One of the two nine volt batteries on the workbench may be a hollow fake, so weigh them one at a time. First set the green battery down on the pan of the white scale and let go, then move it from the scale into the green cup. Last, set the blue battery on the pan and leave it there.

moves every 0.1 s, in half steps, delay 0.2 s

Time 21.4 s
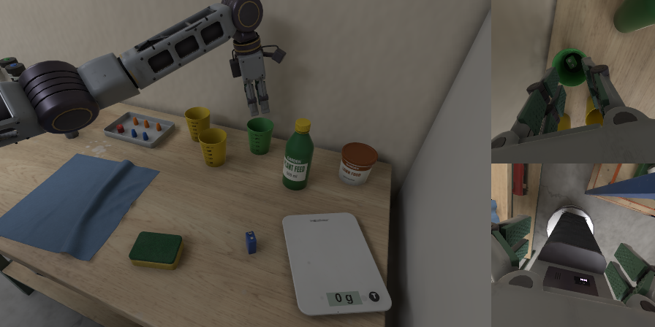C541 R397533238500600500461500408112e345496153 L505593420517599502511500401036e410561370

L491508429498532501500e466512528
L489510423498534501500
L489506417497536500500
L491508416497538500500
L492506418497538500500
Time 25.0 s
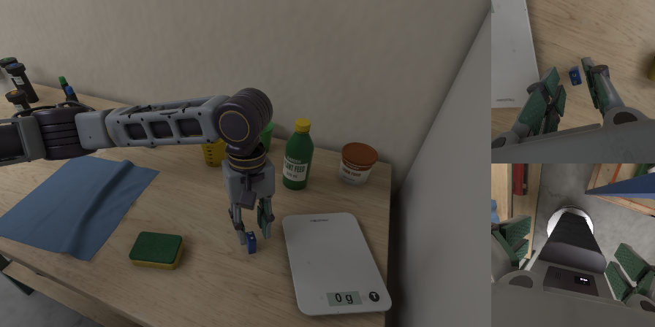C541 R397533238500600500461500408112e346496153 L500614336505598483404500472036e403581373

L497526500
L498514497
hold
L497496500500500500500
L496496501500500500475
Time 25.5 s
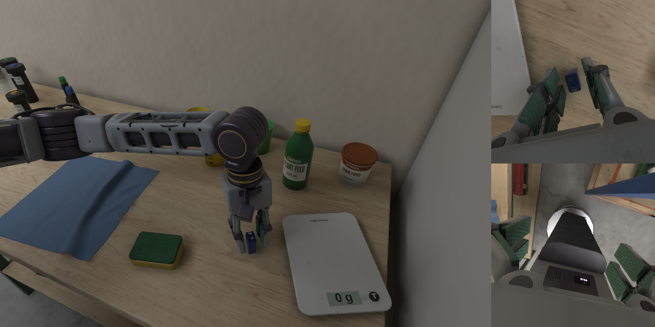C541 R397533238500600500461500408112e346496153 L500622336506598483404501471036e401583374

hold
hold
hold
hold
hold
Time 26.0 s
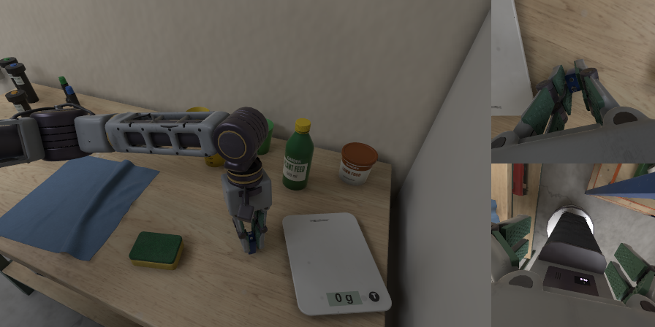C541 R397533238500600500461500408112e346496153 L500622336506598483404501471016e401583374

L497496500500500500493
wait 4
L496480498
L499462498
L504440499
L512430499
L532436496500494500500
